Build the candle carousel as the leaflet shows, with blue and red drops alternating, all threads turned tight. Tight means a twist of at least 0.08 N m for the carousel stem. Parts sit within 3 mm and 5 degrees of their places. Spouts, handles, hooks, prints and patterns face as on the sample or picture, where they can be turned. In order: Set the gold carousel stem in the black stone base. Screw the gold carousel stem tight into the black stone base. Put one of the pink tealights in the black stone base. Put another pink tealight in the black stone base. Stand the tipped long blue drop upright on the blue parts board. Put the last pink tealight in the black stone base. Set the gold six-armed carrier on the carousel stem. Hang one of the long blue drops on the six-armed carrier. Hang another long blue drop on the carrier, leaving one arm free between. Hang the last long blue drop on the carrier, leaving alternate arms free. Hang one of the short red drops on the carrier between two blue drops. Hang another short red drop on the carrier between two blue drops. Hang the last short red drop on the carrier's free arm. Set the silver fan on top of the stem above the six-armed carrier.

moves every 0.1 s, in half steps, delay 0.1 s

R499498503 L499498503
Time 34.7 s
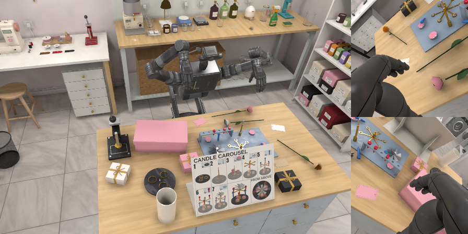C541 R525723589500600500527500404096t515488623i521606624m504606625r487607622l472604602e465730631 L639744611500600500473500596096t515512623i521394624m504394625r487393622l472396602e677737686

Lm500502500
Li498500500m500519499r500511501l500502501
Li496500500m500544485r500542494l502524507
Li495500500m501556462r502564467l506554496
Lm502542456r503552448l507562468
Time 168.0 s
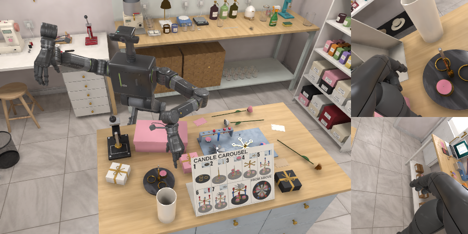C541 R348678527500600500479500402096t515488623i521606624m504606625r487607622l472604602e321686595 L502760467490599498462498592069t515511623i515396624m506456574r490460566l478461559e542727553

L540482533497536511500
L540484533497538511500
L542484532497538511500
L539486531497538511500
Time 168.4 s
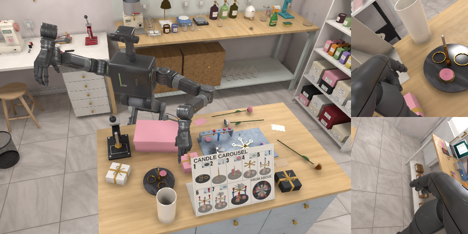C541 R348678527500600500479500402096t515488623i521606624m504606625r487607622l472604602e321686595 L510757474482598499488498599069t515511623i515396624m506456574r490460566l478461560e552728565

L539488531498538510500
L539490531498538510500
L539490531501538511500
L541492531503538510500
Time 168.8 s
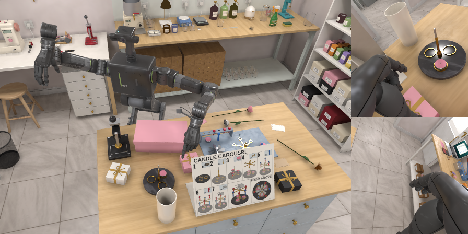C541 R348678527500600500479500402096t515488623i521606624m504606625r487607622l472604602e321686595 L519755480475597504515500599069t515511623i515396624m506456574r490460566l478461560e558729573

L538494530505538509500
L536496531506538508500
L537496532506538508500
L537500532506538508500e494494488
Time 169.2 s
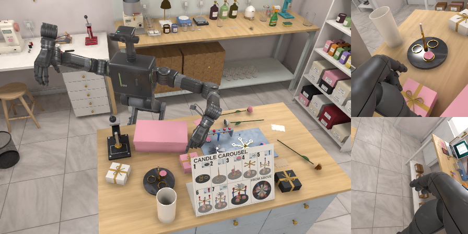C541 R348678527500600500479500402096t515488623i521606624m504606625r487607622l472604602e321686595 L527754486471594515542498591069t515511623i515396624m506456574r490460566l478461560e558729575

L536504535506538508500
L535506536506538508500
L535510536508538507500
L536516538508538507500
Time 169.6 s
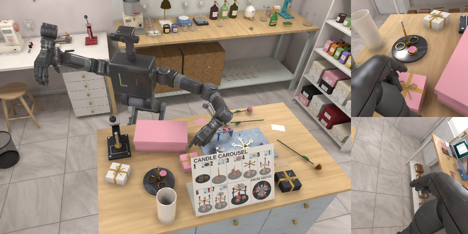C541 R348678527500600500479500402096t515488623i521606624m504606625r487607622l472604602e321686595 L535756494471592528565498576069t515511623i515396624m506456574r490460566l478461560e557729572

L536526542506538508500
L536538547506538508500
L534550552506536508500
L525568552505530506500
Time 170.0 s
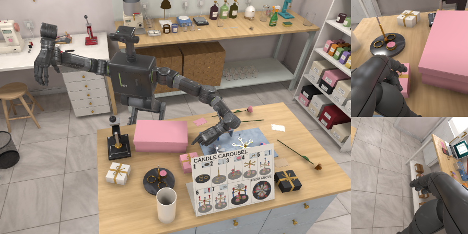C541 R348678527500600500479500402096t515488623i521606624m504606625r487607622l472604602e321686595 L543763503474588539583499556069t515511623i515396624m506456574r490460566l478461560e554730567

L517578550504522503500
L510568540503514501500
L502546526
L498524513500502500500
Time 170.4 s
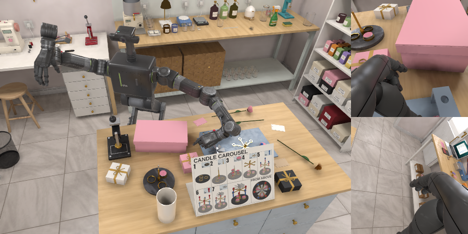C541 R348678527500600500479500402096t515488623i521606624m504606625r487607622l472604602e321686595 L547777512478587545590500544069t515511623i515396624m506456574r490460566l478461560e555736569

hold
hold
hold
hold
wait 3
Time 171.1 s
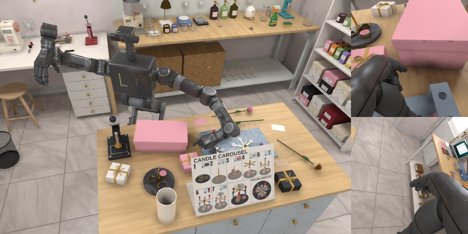C541 R348678527500600500479500402096t515488623i521606624m504606625r487607622l472604602e321686595 L547779513478587545590500543069t515511623i515396624m506456574r490460566l478461560e556737570

hold
L493502513
L488508524
L491510525
L494510519
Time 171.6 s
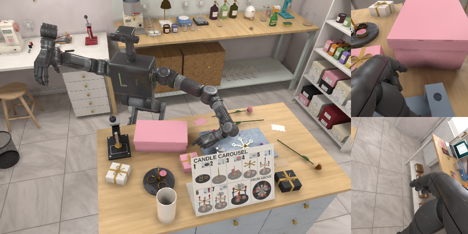C541 R348678527500600500479500402096t515488623i521606624m504606625r487607622l472604602e321686595 L545781516479587545590500543069t515511623i515396624m506456574r490460566l478461560e558736574

L496510509
L497510504
hold
L498502501
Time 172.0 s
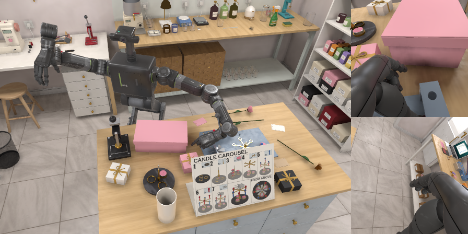C541 R348678527500600500479500402096t515488623i521606624m504606625r487607622l472604602e321686595 L545783517479587545590500543070t516511623i515396624m506456574r490460566l478461560e559737576

L499500494
L502500486
L501500479
L500500478t497497501
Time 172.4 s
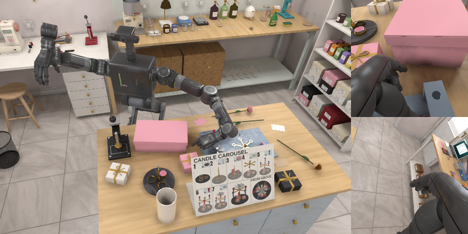C541 R348678527500600500479500402096t515488623i521606624m504606625r487607622l472604602e321686595 L545783515479586545590500543071t517512623i515396624m506456574r490460566l478461560e558737574

L500498478
L501496479
L500492487t496497500
L498482496t499500500
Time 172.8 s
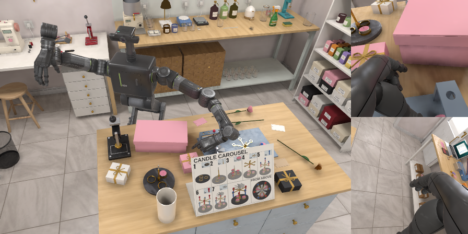C541 R348678527500600500479500402096t515488623i521606624m504606625r487607622l472604602e321686595 L546783510479586545590500543068t514509624i515396624m506456574r490460566l478461560e554738568

L499476503t501501500
L500478504
L497486504
Le501490502
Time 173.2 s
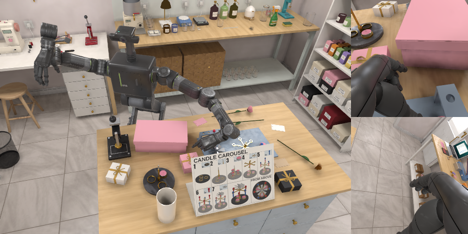C541 R348678527500600500479500402096t515488623i521606624m504606625r487607622l472604602e321686595 L546780510478587545590500543069t515510624i515396624m506456574r490460566l478461560e554737567

hold
hold
hold
L497500515
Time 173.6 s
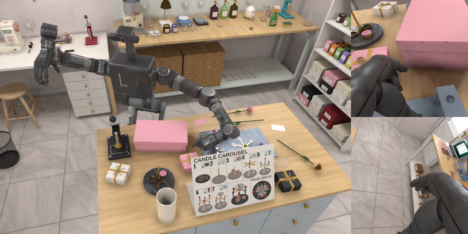C541 R348678527500600500479500402096t515488623i521606624m504606625r487607622l472604602e321686595 L546780510478587545590500543069t515510624i515396624m506456574r490460566l478461560e554736568

L494504528
L495506534
L496508531
L496508522
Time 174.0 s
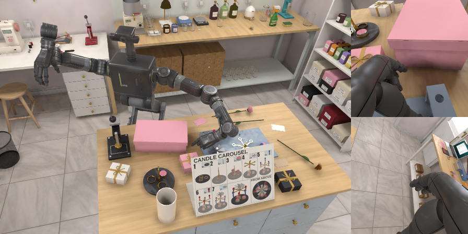C541 R348678527500600500479500402096t515488623i521606624m504606625r487607622l472604602e321686595 L545781515479587545590500543069t515510624i515396624m506456574r490460566l478461560e557736573

L497510511
L498510505
L499510503
hold
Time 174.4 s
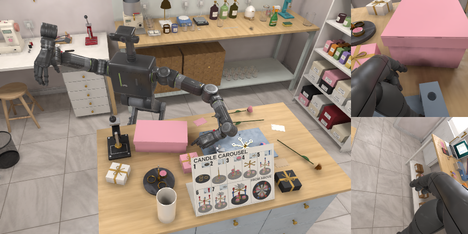C541 R348678527500600500479500402096t515488623i521606624m504606625r487607622l472604602e321686595 L545783517479587545590500543070t516511623i515396624m506456574r490460566l478461560e559736576

hold
L499504503t497498500
Lt496497501
hold
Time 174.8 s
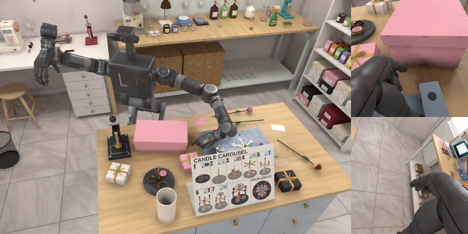C541 R348678527500600500479500402096t515488623i521606624m504606625r487607622l472604602e321686595 L544784517479587546590499543072t518513623i515396624m506456574r490460566l478461560e559736576

Lt495495501
Lt494495501
hold
Lt493494501
L500502496
L501504488t493493501
L502504486
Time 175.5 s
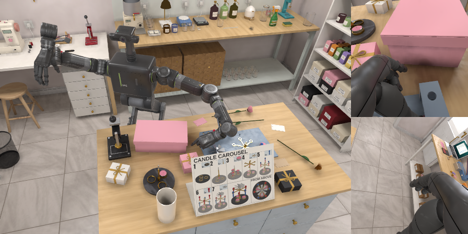C541 R348678527500600500479500402096t515488623i521606624m504606625r487607622l472604602e321686595 L545783517479586546590499543071t517512623i515396624m506456574r490460566l478461560e559736576

L500504487t492493501
Lt491493501
Lt490493501
hold
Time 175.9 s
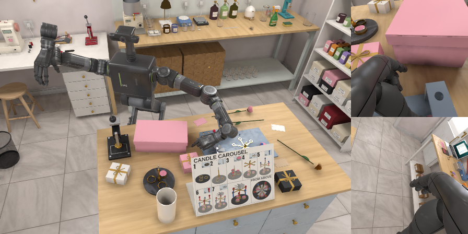C541 R348678527500600500479500402096t515488623i521606624m504606625r487607622l472604602e321686595 L545783515479586546590498544070t517511623i515396624m506456574r490460566l478461560e557737573

Lt490493501
Lt490492500
Lt490493500
hold
L499498498t490494500
L502490499497504504500
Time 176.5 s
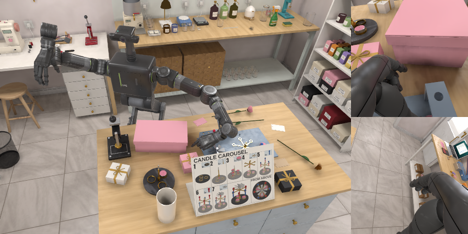C541 R348678528500600500479500402096t515488623i521606624m504606625r487607622l472604602e321686595 L545783515480587546590498544070t516511623i515396624m506456574r490460566l478461560e557737573

L506488503500508504500t492495500
L510488511500512504500
L515492515502514504500t503501501
L518494518504516503500t507504501
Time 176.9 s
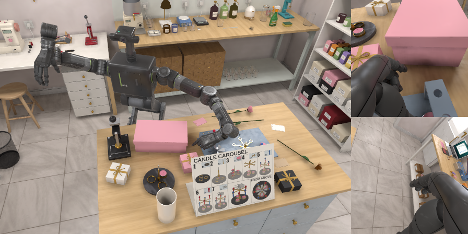C541 R348678527500600500479500402096t515488623i521606624m504606625r487607622l472604602e321686595 L546782515480586547592500539064t506505623i515396624m506456574r490460566l478461560e556737572

L516502518505516502500t508505500
L514508518505516502500
L508512516505514502500
L503514514505510502500t501501500e492494489
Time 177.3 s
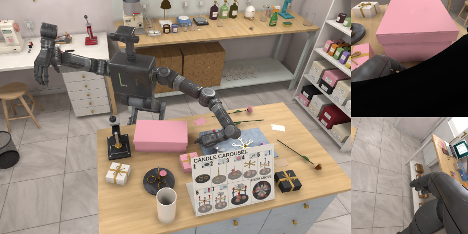C541 R348678527500600500479500402096t515488623i521606624m504606625r487607622l472604602e321686595 L550782519484584552596500529068t514510624i515396624m506456574r490460566l478461560e554737568

L500514513504508500500e495488491
L498510514504506500500e498490496
L495508516507504501500e499498498
L494504519508502503500
